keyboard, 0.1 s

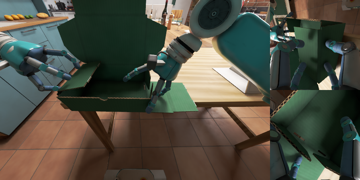R 35 202 226, -50 86 3, 5 0 100, 126, tips 0 -93 111, 72 0 124, 0 100 105, -53 0 122. L -194 154 221, 80 60 0, -44 58 -69, 62, tips 0 38 123, 38 0 123, 0 -38 122, -40 0 123. Base. Head 0 43. Camera 1012, 0 68 73, 100 0 0

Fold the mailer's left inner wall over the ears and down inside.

R> a1 f1 i1 j1 L> a1 z4
